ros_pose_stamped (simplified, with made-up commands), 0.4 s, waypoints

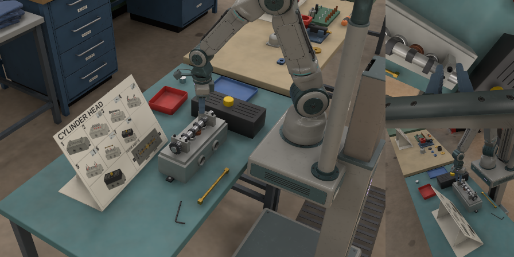R 434 106 157, 0 0 -100, 59 -81 0, 22. Camera -289 1296 1144, 43 -66 -61, -84 -54 0
pose: {position: {x: 0.4345, y: 0.1060, z: 0.1572}, orientation: {x: 0.950, y: 0.312, z: -0.002, w: 0.000}}
gripper: {position: 0.0219}

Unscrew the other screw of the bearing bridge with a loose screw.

pose: {position: {x: 0.4346, y: 0.1053, z: 0.1575}, orientation: {x: 0.706, y: 0.708, z: -0.001, w: 0.000}}
gripper: {position: 0.0000}
